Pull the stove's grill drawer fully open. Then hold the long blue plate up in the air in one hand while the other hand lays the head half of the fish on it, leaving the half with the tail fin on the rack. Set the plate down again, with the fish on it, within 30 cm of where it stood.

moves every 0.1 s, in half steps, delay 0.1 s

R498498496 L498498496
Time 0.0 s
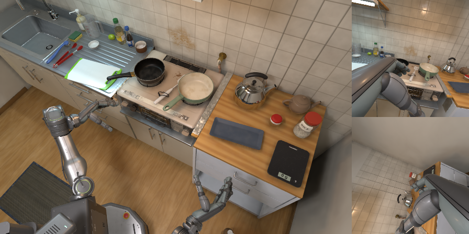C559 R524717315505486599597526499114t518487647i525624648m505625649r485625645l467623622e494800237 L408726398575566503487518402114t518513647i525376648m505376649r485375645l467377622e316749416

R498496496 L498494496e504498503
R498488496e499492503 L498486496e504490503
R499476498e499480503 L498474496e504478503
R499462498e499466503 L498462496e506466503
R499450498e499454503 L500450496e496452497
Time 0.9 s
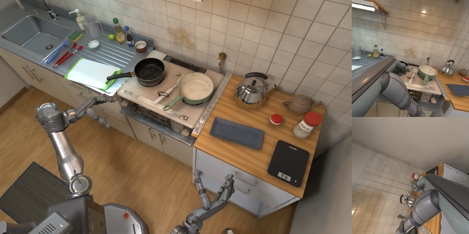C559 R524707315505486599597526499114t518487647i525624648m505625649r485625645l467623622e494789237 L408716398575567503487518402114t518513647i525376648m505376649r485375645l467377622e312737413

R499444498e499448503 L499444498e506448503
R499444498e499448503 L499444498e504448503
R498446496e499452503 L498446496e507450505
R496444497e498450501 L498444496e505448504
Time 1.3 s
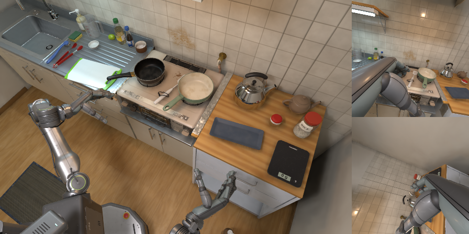C559 R524697315505486599597526499114t518487647i525624648m505625649r485625645l467623622e494779237 L408706399575567503487518402114t518513647i525376648m505376649r485375645l467377622e310727412

R498444496e498450501 L500444496e504448503
R498444496e499448503 L500444496e502446499
R498446496e498452501 L498446496e507450505
R498446496e498452501 L498446496e508450507
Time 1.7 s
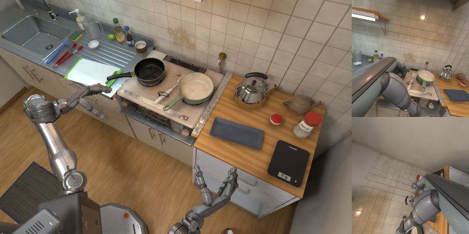C559 R524688315505486599597526499114t518487647i525624648m505625649r485625645l467623622e494770237 L408697398575567503487518402114t518513647i525376648m505376649r485375645l467377622e310718411

R498444496e499450503 L498444496e504448503
R498446496e499450503 L498444496e504448503
R498446496e499450503 L498444496e504448503
R498448496e499452503 L498446496e508450507
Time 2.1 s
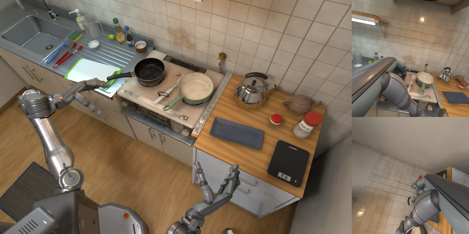C559 R524679315505486599597526499114t518487647i525624648m505625649r485625645l467623622e494761237 L408688398575567503487518402114t518513647i525376648m505376649r485375645l467377622e310709411

R499446498e499450503 L499446498e507448505
R498448496e499452503 L498448496e509452509
R498450496e499456503 L498450496e520458516
R498460496e499464503 L498460496e549472539
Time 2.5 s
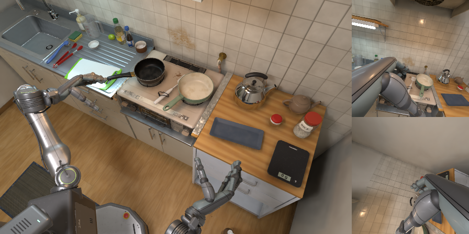C559 R524670315505486599597526499114t518487647i525624648m505625649r485625645l467623622e494752237 L408679399575567503487518402114t518513647i525376648m505376649r485375645l467377622e310700411

R498472496 L501472497e544482535
R499486498 L501484497e530492522
Le510496506
hold
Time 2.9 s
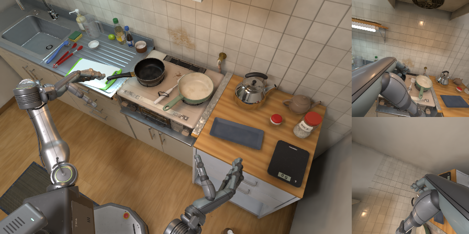C559 R524665315505486599597526499114t518487647i525624648m505625649r485625645l467623622e494747237 L408674399575566503487518402114t518513647i525376648m505376649r485375645l467377622e316696416

hold
hold
hold
R498496496
R498490496 L498492496e504494503
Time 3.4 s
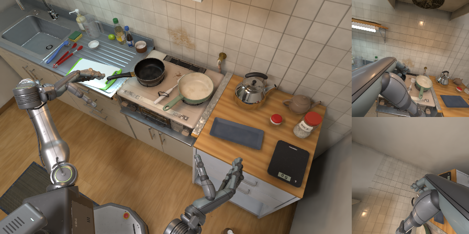C559 R524665315505486599597526499114t518487647i525624648m505625649r485625645l467623622e494747237 L408673398575566503487518402114t518513647i525376648m505376649r485375645l467377622e316696416

R498480496e499486503 L498482496e505486502
R498468496e499474503 L498468496e506472503
R498456496e499462503 L498454496e504458503
R498444496e499450503 L500442496e488442491
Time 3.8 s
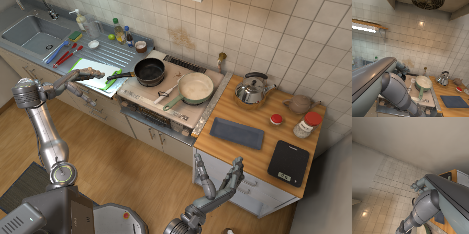C559 R524662315505486599597526499114t518487647i525624648m505625649r485625645l467623622e494745237 L408671399575566503487518402114t518513647i525376648m505376649r485375645l467377622e315694416

R498434496e501438502 L500432496e469428473
R497434495e501438502 L498434496e473428476
R497438495e501444502 L497438495e486438487
R498444496e499448503 L498442496e500446500
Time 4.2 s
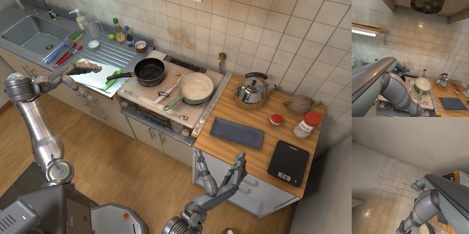C559 R524652315505486599597526499114t518487647i525624648m505625649r485625645l467623622e494735237 L408661399575567503487518402114t518513647i525376648m505376649r485375645l467377622e311683412

R499446498e499448503 L501444497e504448503
R499444498e499448503 L499444498e503446501
R498446496e499450503 L497446495e505450504
R497444495e499450503 L497444495e504448503
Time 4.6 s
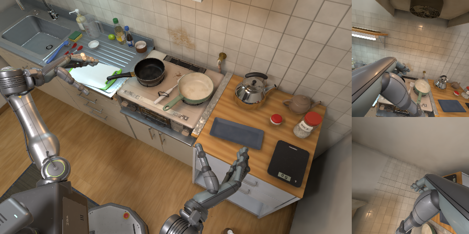C559 R524643315505486599597526499114t518487647i525624648m505625649r485625645l467623622e494725237 L408652399575567503487518402114t518513647i525376648m505376649r485375645l467377622e310673411

R497446495e499452503 L497446495e511452508
R498446496e499450503 L498446496e508450507
R498446496e499450503 L498446496e506448503
R498446496e499450503 L498444496e503446501
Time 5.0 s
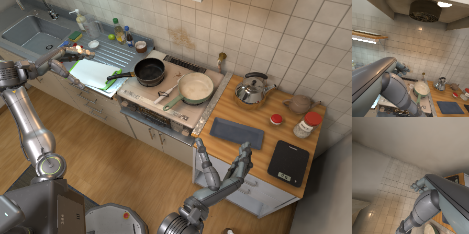C559 R524634315505486599597526499114t518487647i525624648m505625649r485625645l467623622e494716237 L408643398575566503487518402114t518513647i525376648m505376649r485375645l467377622e310664411

R498446496e499450503 L498444496e507448505
R498444496e499450503 L498444496e507448505
R498446496e499450503 L498446496e507448505
R498448496e499452503 L498448496e508450507
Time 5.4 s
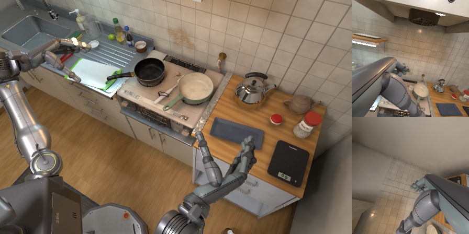C559 R524625315505486599597526499114t518487647i525624648m505625649r485625645l467623622e494707237 L408634398575567503487518402114t518513647i525376648m505376649r485375645l467377622e310655411

R496446497e499452503 L498446496e507450505
R498448496e499452503 L498448496e512452509
R498452496e499458503 L498452496e526460522
R498464496e499468503 L498464496e548476537
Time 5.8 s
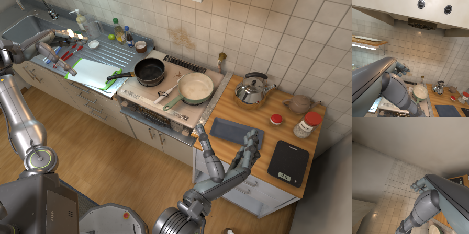C559 R524616315505486599597526499114t518487647i525624648m505625649r485625645l467623622e494699237 L408625399575567503487518402114t518513647i525376648m505376649r485375645l467377622e310647412

R498478496 L500476496e541486532
Le526494518
hold
hold
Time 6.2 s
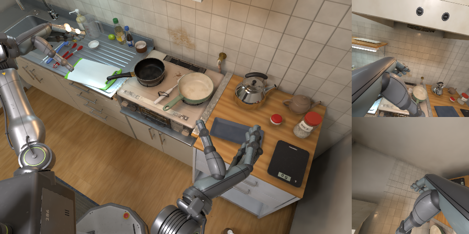C559 R524612315505486599597526499114t518487647i525624648m505625649r485625645l467623622e494694237 L408621399575566503487518402114t518513647i525376648m505376649r485375645l467377622e316643416

L495496496
hold
hold
L506502499496500500500t500499501i500502501m500502500r500502500l500501501
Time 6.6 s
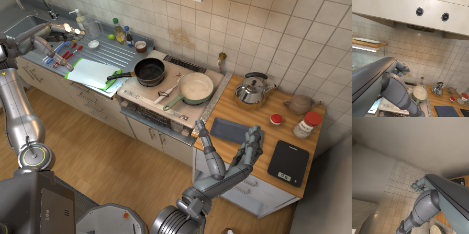C559 R524612315505486599597526499114t518487647i525624648m505625649r485625645l467623622e494694237 L408620398575566503487518402114t518513647i525376648m505376649r485375645l467377622e316643416

L513508499488500502500t500495501i500505501m500505500r500505500l500504502
L525516500477500504500t500492501i500508501m500508500r500508500l500506503
L536522503468500504500t500490501i500509500m500510500r500510500l500507503
L544530505459502504500t500490500i500509500m500511500r500510500
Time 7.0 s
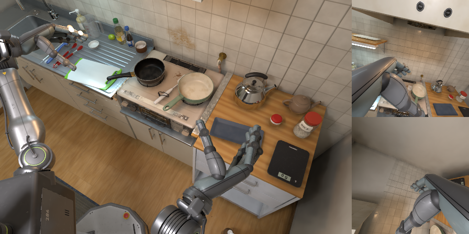C559 R524612315505486599597526499114t518487647i525624648m505625649r485625645l467623622e494694237 L410622399574567498487512402109t518508648i525382650m505381649r485380645l467381624e316642416

L551534506455502504500t500490500i500510500m500511500r500510500l500504502e538508520
L556538510453502505500t500490500i500510500m500511500r500511500l500505503e538510520
L556540510451500506500t500489500i500510500m500510500r500511500l500508503e532508517
L552540508451500506500t500489500i500510500m500510500r500511500l501508503e539516522
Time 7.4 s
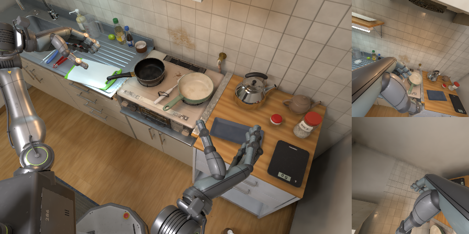C559 R524612315505486599597526499114t518487647i525624648m505625649r485625645l467623622e494694237 L419628400572567480486486402082t518494648i525395650m505395649r485394645l467387627e321643418

L552540508453500505500t500490500i500510500m500511500r500510500l500507501e533514518
L553542510453500505500t500491500i500510500m500511500r500511500l500506499e529514516
L554544511453500505500t500491500i500511500m500511500r500511500l500509499e534522520
L552546512451500506500t500491500i500511500m500511500r500511500l500509499e542532527
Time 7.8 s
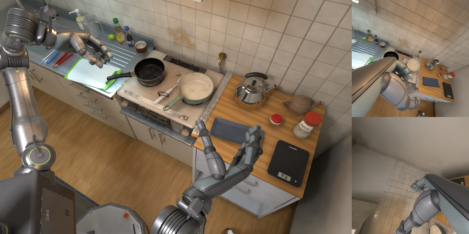C559 R524612315505486599597526499114t518487647i525624648m505625649r485625645l467623622e494694237 L428635400569561461487458410056t518482648i525408650m505409649r485408645l468400630e326645421

L550548511453500505500t500490500i500511500m500511500r500511500l499510500e540532526
L549550510453502505500t500490500m500505500r500505500l499510500e529530520
L546550509453502505500t500496500i500505500m500505500r500505500l500510500e529534520
L544552510453500505500t500496500l500505500
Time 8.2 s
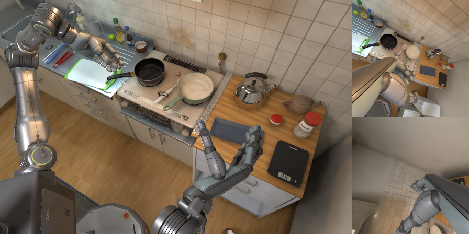C559 R524612315505486599597526499114t518487647i525624648m505625649r485625645l467623622e494694237 L438643402567550444488433426031t518470648i525421650m505421649r485421645l467412630e332650425

L542554509453500505500t500497499i500503499m500501500r500502500l500505500
L542558509453500505500t500492498i500505498m500502499
L537558509452500504500t500498500i500500499m499500500
L534560508452500504500i500498500m499500500
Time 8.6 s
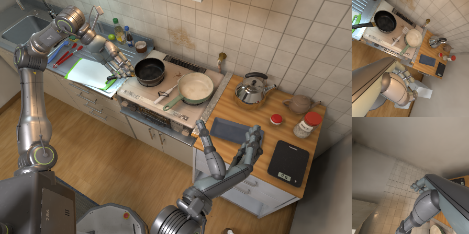C559 R524612315505486599597526499114t518487647i525624648m505625649r485625645l467623622e494694237 L446651403565534432490415448022t518464648i525426649m505424649r485423645l467420630e336656428

L531562506452500504500i500497501m500499500
L528562505452500504500
L523566505452500504500
L521568505452500504500
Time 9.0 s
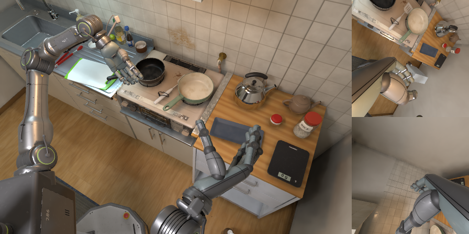C559 R524612315505486599597526499114t518487647i525624648m505625649r485625645l467623622e494694237 L453661405564514424492403475023t518465648i525424649m505424649r485423645l467420630e339664431

L518570504452500504500
L514568504452500504500
L511570503452500504500
L507572501452500504500
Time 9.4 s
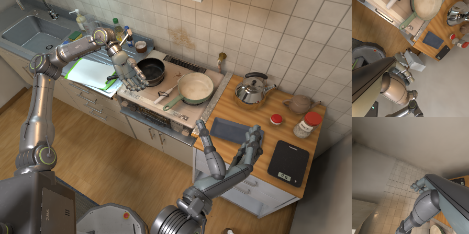C559 R524612315505486599597526499114t518487647i525624648m505625649r485625645l467623622e494694237 L457672406564493423495400504023t518465648i525423649m505423649r485423645l467420630e340675433

L504574500451500502500
L500574500453498501500
L497574499453498501500
L494576497453498501500
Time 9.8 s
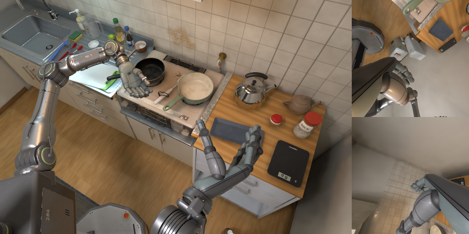C559 R524612315505486599597526499114t518487647i525624648m505625649r485625645l467623622e494694237 L459684407564472428496406533023t518465648i525424649m505423649r485423645l467421630e340690434

L491576496451498502500
L488576495451498502500
L486576496453498501500
L484576495453498501500
